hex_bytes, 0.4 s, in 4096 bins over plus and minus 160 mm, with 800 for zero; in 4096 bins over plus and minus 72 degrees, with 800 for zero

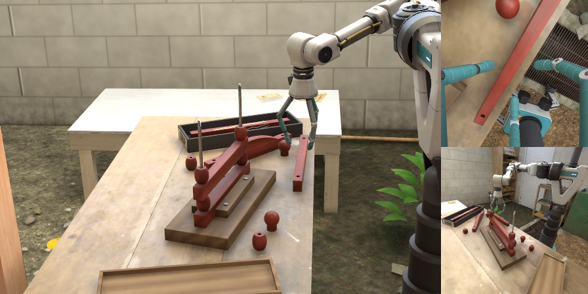R 220 807 1946, 0 100 0, 99 0 -17, 70, tips 0 -41 199, 36 21 200, -35 21 199. Base. Camera 1612, -1 39 92, 100 4 0

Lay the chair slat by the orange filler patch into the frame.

81180E87680080080099A800800800800800800800800800800800800
